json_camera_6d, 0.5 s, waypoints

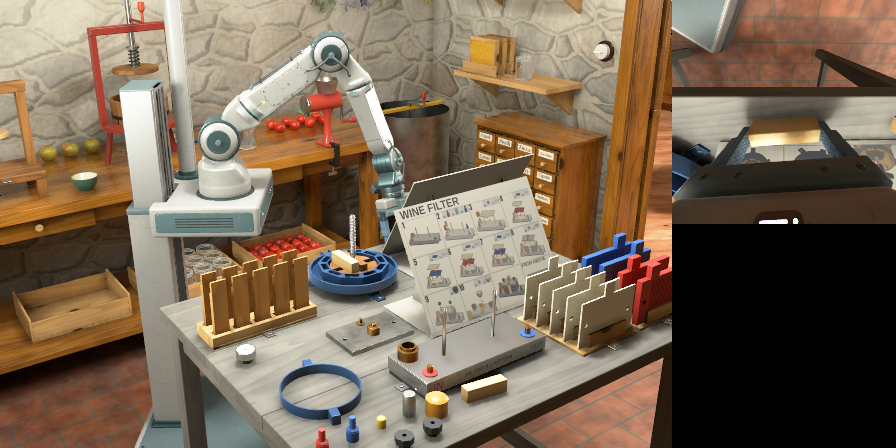R 190 38 2236, 20 97 15, 79 -24 57, 93. Base. Camera 882, -2 -93 -37
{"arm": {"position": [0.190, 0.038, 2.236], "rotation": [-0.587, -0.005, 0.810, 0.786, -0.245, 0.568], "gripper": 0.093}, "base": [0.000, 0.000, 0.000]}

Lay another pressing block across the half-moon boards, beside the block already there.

{"arm": {"position": [0.176, -0.054, 2.176], "rotation": [-0.264, -0.075, 0.962, 0.960, -0.119, 0.254], "gripper": 0.083}, "base": [0.000, 0.000, 0.000]}
